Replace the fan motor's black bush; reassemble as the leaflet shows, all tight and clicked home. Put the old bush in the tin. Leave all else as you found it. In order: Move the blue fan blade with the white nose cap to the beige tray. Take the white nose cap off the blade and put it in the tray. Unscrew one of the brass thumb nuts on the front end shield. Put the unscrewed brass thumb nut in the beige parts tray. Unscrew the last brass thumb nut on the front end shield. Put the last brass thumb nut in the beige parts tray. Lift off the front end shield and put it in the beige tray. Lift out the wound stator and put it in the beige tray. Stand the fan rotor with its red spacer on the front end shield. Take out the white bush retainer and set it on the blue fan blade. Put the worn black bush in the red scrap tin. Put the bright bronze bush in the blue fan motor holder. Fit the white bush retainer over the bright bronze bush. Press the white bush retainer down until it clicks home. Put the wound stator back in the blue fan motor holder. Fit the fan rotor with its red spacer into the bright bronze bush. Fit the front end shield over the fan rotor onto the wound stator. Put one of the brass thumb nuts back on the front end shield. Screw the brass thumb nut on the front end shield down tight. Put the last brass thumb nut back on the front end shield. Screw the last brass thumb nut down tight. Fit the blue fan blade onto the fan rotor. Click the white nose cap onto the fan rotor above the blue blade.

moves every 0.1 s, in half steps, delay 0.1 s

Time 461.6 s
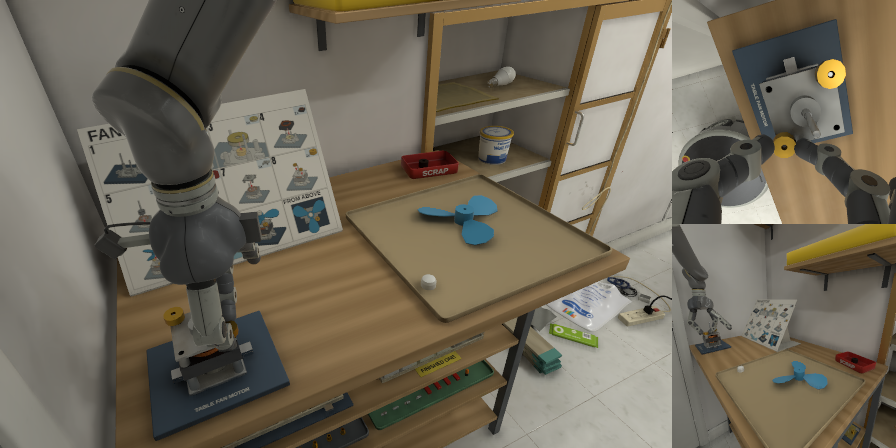C533 R461596343500600500510500600019t500478675i530619662m500521677r470617663e531461321

R502500500500606500500t500514495i500492506r500492505
R500500500500606500500i500492506r500492505
R500500500500604500500i500492505r500492505e491500468
R502500498502596500500i500492505r500493504
R502500498502560500500i500495503r500493504
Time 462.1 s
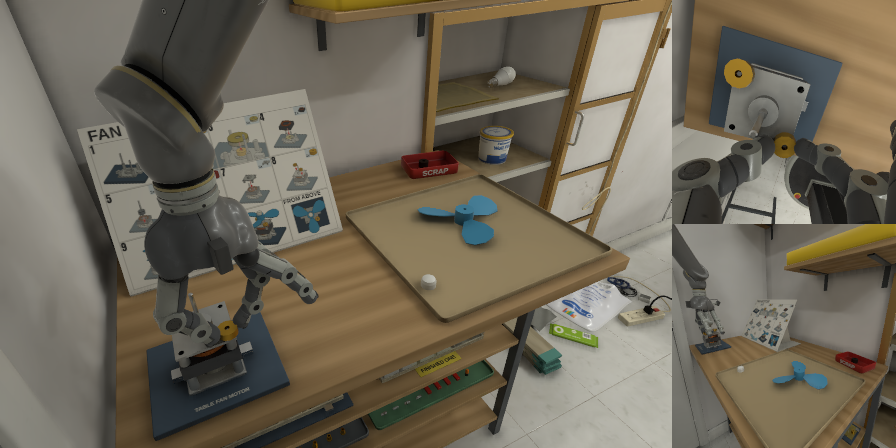C533 R461596344500600500589500545019t500478675i530607671m500521677r470606670e527461312

R500500498500520500500i500494503r500493504
hold
Ri500495502r500495503
Rt500510496m500484494
R502500500500498500500t500504499i500501500m500494498r500501500
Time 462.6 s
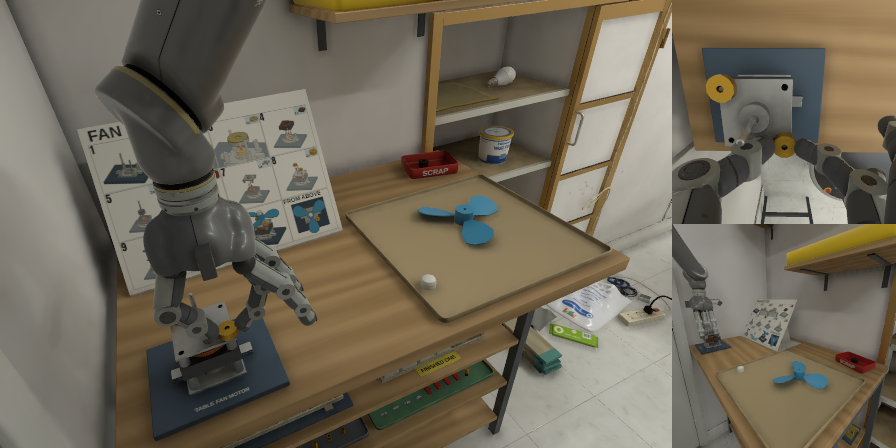C533 R460596344500600500593500537019t500478675i530600674m500521677r470598674e527461311

R502500500500490500500t500499500i500503499m500501500r500503498
R500500498500452500500t500498500m500502500
R500500498500412500500t500497500m500503500
R500498502500396500500
R500498502500394500500t500499500
